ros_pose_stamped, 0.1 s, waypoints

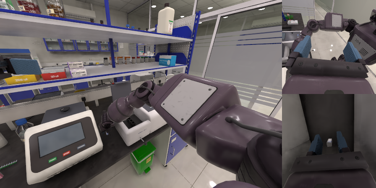R 780 -160 844, 50 2 -87, 3 -100 0, 42. L 508 51 1349, -42 -90 -7, -91 42 -3, 94. Camera 175 -54 1386, 74 -53 -40, -58 -81 0
right_pose: {position: {x: 0.7805, y: -0.1602, z: 0.8445}, orientation: {x: -0.966, y: -0.014, z: -0.259, w: 0.004}}
right_gripper: {position: 0.0423}
left_pose: {position: {x: 0.5080, y: 0.0511, z: 1.3487}, orientation: {x: 0.385, y: -0.620, z: 0.375, w: 0.572}}
left_gripper: {position: 0.0940}

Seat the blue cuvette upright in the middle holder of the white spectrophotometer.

right_pose: {position: {x: 0.7800, y: -0.1597, z: 0.8439}, orientation: {x: -0.966, y: -0.014, z: -0.259, w: 0.004}}
right_gripper: {position: 0.0023}
left_pose: {position: {x: 0.5089, y: 0.0507, z: 1.3487}, orientation: {x: 0.386, y: -0.621, z: 0.375, w: 0.570}}
